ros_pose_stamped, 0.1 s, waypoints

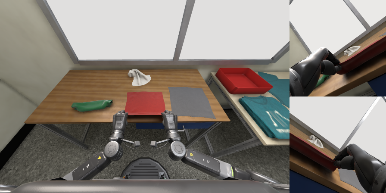R 386 -122 903, 76 3 -65, 65 2 76, 0, tips 16 43 126, 23 52 126, 4 50 126, -13 47 122, -28 49 109. L 386 117 904, 76 -2 -65, -65 2 -76, 0, tips 14 -41 125, 19 -53 126, 3 -48 126, -13 -47 122, -27 -49 110. Base. Head 0 49. Camera 70 0 1445, 66 0 -75, 0 -100 0
right_pose: {position: {x: 0.3863, y: -0.1216, z: 0.9034}, orientation: {x: 0.631, y: 0.654, z: 0.302, w: 0.287}}
right_gripper: {position: 0.0000}
right_thumb: {thumb_x: 0.0156, thumb_y: 0.0428, thumb_z: 0.1256}
right_index: {index_x: 0.0230, index_y: 0.0517, index_z: 0.1261}
right_middle: {middle_x: 0.0041, middle_y: 0.0501, middle_z: 0.1261}
right_ring: {ring_x: -0.0126, ring_y: 0.0466, ring_z: 0.1218}
right_little: {little_x: -0.0276, little_y: 0.0491, little_z: 0.1094}
left_pose: {position: {x: 0.3862, y: 0.1167, z: 0.9037}, orientation: {x: -0.633, y: 0.653, z: -0.299, w: 0.289}}
left_gripper: {position: 0.0000}
left_thumb: {thumb_x: 0.0135, thumb_y: -0.0406, thumb_z: 0.1247}
left_index: {index_x: 0.0187, index_y: -0.0526, index_z: 0.1262}
left_middle: {middle_x: 0.0032, middle_y: -0.0481, middle_z: 0.1258}
left_ring: {ring_x: -0.0129, ring_y: -0.0468, ring_z: 0.1218}
left_little: {little_x: -0.0272, little_y: -0.0491, little_z: 0.1095}
base: {forward: 0.0000, left: 0.0000, turn_left: 0.000}
head: {pan: -0.001, tilt: 0.849}

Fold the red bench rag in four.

right_pose: {position: {x: 0.3988, y: -0.1228, z: 0.9163}, orientation: {x: 0.642, y: 0.663, z: 0.277, w: 0.266}}
right_thumb: {thumb_x: 0.0177, thumb_y: 0.0681, thumb_z: 0.1153}
right_index: {index_x: 0.0194, index_y: 0.0353, index_z: 0.1189}
right_middle: {middle_x: 0.0049, middle_y: 0.0423, middle_z: 0.1218}
right_little: {little_x: -0.0276, little_y: 0.0490, little_z: 0.1094}
left_pose: {position: {x: 0.3982, y: 0.1173, z: 0.9170}, orientation: {x: -0.643, y: 0.663, z: -0.274, w: 0.269}}
left_thumb: {thumb_x: 0.0175, thumb_y: -0.0639, thumb_z: 0.1147}
left_index: {index_x: 0.0199, index_y: -0.0375, index_z: 0.1206}
left_middle: {middle_x: 0.0049, middle_y: -0.0413, middle_z: 0.1225}
left_ring: {ring_x: -0.0128, ring_y: -0.0474, ring_z: 0.1215}
left_little: {little_x: -0.0280, little_y: -0.0501, little_z: 0.1095}
base: {forward: 0.0000, left: -0.0006, turn_left: -0.001}
